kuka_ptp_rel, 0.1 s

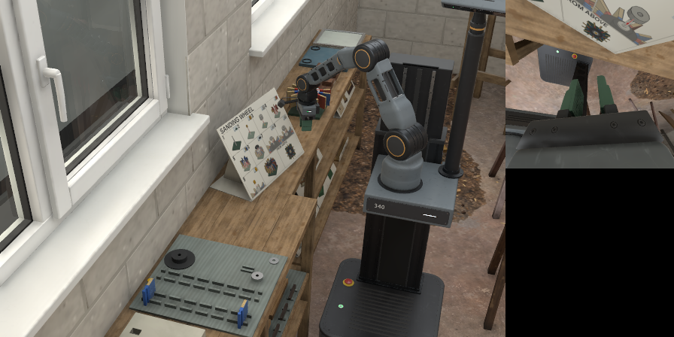R joints 118 28 102 1 49 125, -158 -406 171, 1 -1 -100, -90 -44 0, 26. Torso joints 489. Base. Camera 2139 144 1437, -80 -27 -53, -32 95 0

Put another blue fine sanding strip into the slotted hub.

PTP_REL {A1 0.14, A2 0.11, A3 -0.14, A4 0.08, A5 0.07, A6 -0.19}
SET_base({forward 31.9, left 0.0, turn_left 0.02})
